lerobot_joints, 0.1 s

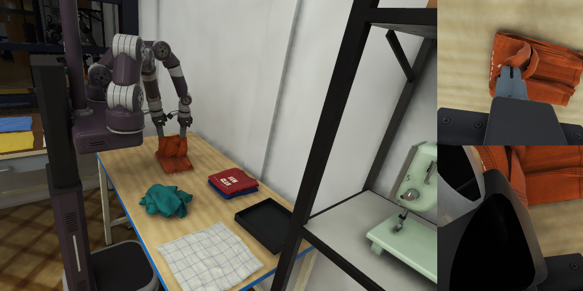R joints -55 19 76 49 -18 28 78, 336 149 156, 21 5 -98, -12 -99 -8, 3. L joints -9 40 35 81 -13 23 11, 467 143 137, 2 9 -100, -18 -98 -9, 2. Torso joints 845. Base. Camera -178 -1068 711, 55 73 -41, 82 -56 11
{"right_j1.pos": -55.2, "right_j2.pos": 19.0, "right_j3.pos": 75.5, "right_j4.pos": 48.8, "right_j5.pos": -18.0, "right_j6.pos": 28.3, "right_j7.pos": 78.1, "right_grip.pos": 3, "left_j1.pos": -9.4, "left_j2.pos": 40.2, "left_j3.pos": 35.4, "left_j4.pos": 80.8, "left_j5.pos": -13.1, "left_j6.pos": 23.4, "left_j7.pos": 11.2, "left_grip.pos": 2, "t1.pos": 844.9, "forward.pos": 0.0, "left.pos": 0.0, "turn_left.pos": 0.0}

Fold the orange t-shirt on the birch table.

{"right_j1.pos": -53.3, "right_j2.pos": 15.4, "right_j3.pos": 80.3, "right_j4.pos": 51.6, "right_j5.pos": -19.1, "right_j6.pos": 21.8, "right_j7.pos": 78.8, "right_grip.pos": 0, "left_j1.pos": -13.1, "left_j2.pos": 41.8, "left_j3.pos": 36.6, "left_j4.pos": 78.5, "left_j5.pos": -18.9, "left_j6.pos": 24.2, "left_j7.pos": 20.4, "left_grip.pos": 1, "t1.pos": 844.9, "forward.pos": 0.0, "left.pos": 0.0, "turn_left.pos": 0.0}
